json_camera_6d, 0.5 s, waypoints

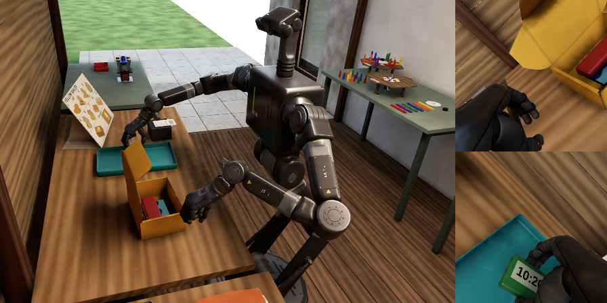R -436 -28 1735, -5 87 48, -89 18 -43, 47, tips 15 13 124, 24 75 125, 6 75 125, -10 41 57, -21 41 51. L -105 219 1196, -14 87 47, 98 5 20, 22, tips 15 -28 125, 24 -65 125, 7 -65 125, -10 -40 66, -21 -39 59. Base. Camera 1728, 5 -87 -48
{"right": {"position": [-0.436, -0.028, 1.735], "rotation": [0.459, 0.452, -0.765, -0.887, 0.180, -0.425], "gripper": 0.047, "thumb": [0.015, 0.013, 0.124], "index": [0.024, 0.075, 0.125], "middle": [0.006, 0.075, 0.125], "ring": [-0.010, 0.041, 0.057], "little": [-0.021, 0.041, 0.051]}, "left": {"position": [-0.105, 0.219, 1.196], "rotation": [-0.149, -0.492, 0.858, 0.979, 0.051, 0.200], "gripper": 0.022, "thumb": [0.015, -0.028, 0.125], "index": [0.024, -0.065, 0.125], "middle": [0.007, -0.065, 0.125], "ring": [-0.010, -0.040, 0.066], "little": [-0.021, -0.039, 0.059]}, "base": [0.000, 0.000, 0.000]}

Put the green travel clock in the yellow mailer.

{"right": {"position": [-0.383, 0.002, 1.614], "rotation": [0.439, 0.450, -0.778, -0.897, 0.172, -0.407], "gripper": 0.032, "thumb": [0.016, 0.035, 0.120], "index": [0.023, 0.064, 0.123], "middle": [0.006, 0.065, 0.122], "ring": [-0.010, 0.043, 0.055], "little": [-0.021, 0.041, 0.051]}, "left": {"position": [-0.105, 0.219, 1.196], "rotation": [-0.149, -0.492, 0.857, 0.978, 0.051, 0.200], "gripper": 0.022, "thumb": [0.015, -0.028, 0.125], "index": [0.024, -0.065, 0.125], "middle": [0.007, -0.064, 0.126], "ring": [-0.010, -0.040, 0.066], "little": [-0.021, -0.039, 0.059]}, "base": [0.000, 0.000, 0.000]}
